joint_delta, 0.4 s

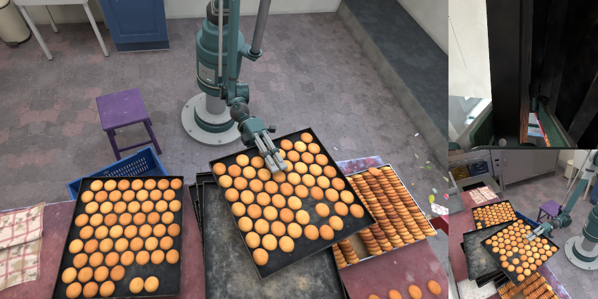R joints -43 38 161 118 16 -27, 664 684 189, 54 83 13, 7 11 -99, 27. Torso joints 13. Camera 1141 712 991, -46 -23 -86, -56 83 7

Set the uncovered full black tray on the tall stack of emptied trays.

R499469473299482695510
